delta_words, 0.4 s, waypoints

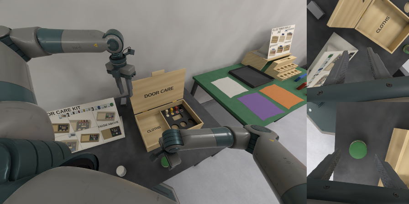R 73 665 167, 0 100 0, -39 0 92, 84. L -148 413 436, 0 100 -4, 91 -2 -41, 46. Base. Head 22 48. Camera 752, 0 75 67, 100 0 0

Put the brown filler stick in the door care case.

R right 0 L left 63 up 10 away 23 tipnear 2 ccw 19 tipleft 1 B500500500 E500500
